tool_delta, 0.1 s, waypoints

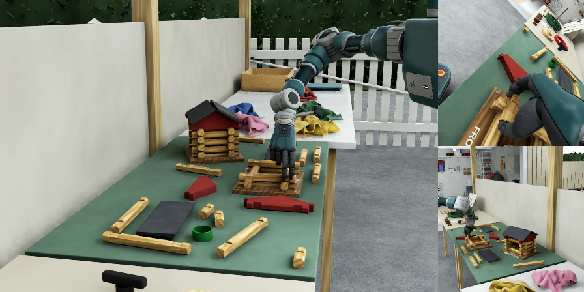R 204 461 1591, 0 100 2, -14 2 -99, 53, tips 14 13 124, 24 75 125, 6 86 125, -10 43 56, -22 42 50. Base. Camera 524, 0 23 97, 100 1 0

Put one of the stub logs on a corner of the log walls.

R500500499499500501512t500494500i500509501m500505500r500498502l500498502
